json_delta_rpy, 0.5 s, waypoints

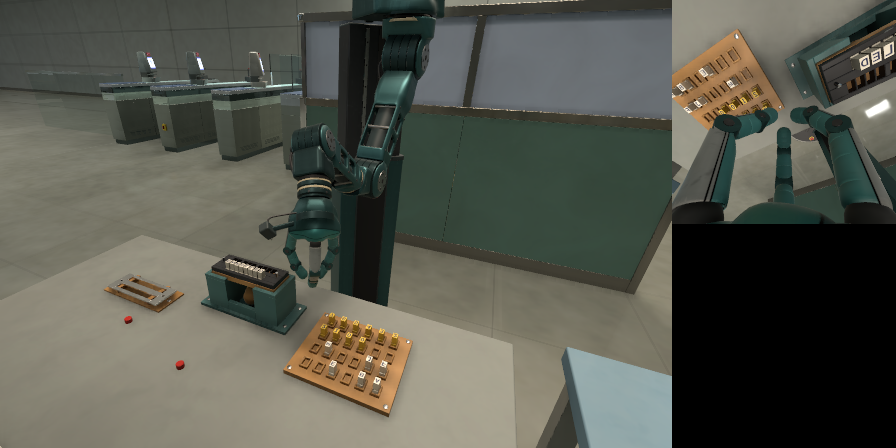R 426 -356 125, -4 -4 -100, -98 20 3, 19, tips 0 -18 153, 16 9 153, -15 9 152. Base. Camera 938 -493 486, -85 30 -43, 33 94 2

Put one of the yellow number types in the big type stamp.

{"arm": {"position": {"x": 42.9, "y": 56.2, "z": -51.4}, "rotation": {"roll": -0.8, "pitch": 0.7, "yaw": -2.0}, "grip": 0.12, "thumb": {"thumb_x": 0.0, "thumb_y": -0.1, "thumb_z": 0.0}, "index": {"index_x": 0.3, "index_y": -0.4, "index_z": 0.0}, "middle": {"middle_x": 0.0, "middle_y": -0.4, "middle_z": 0.0}}, "base": {"forward": 0.2, "left": 0.0, "turn_left": 0.0}}
